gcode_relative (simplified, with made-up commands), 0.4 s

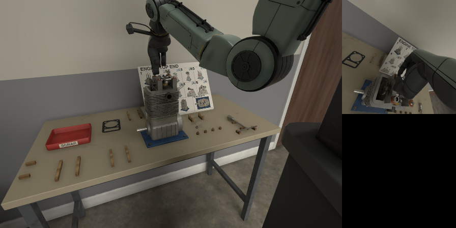R 502 342 1042, 0 0 -100, 98 21 0, 0, tips 22 42 128, 25 69 131, 8 52 84, -14 48 74. Base. Camera -214 221 1218, 89 7 -45, 8 -100 -1

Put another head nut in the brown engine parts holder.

G91 G1 X1.1 Y1.9 Z0.3 A-0.3 B0.2 C28.4 S0.0
M100 (middle) 0.0 -0.1 -5.0
M100 (ring) 0.0 1.2 -2.8
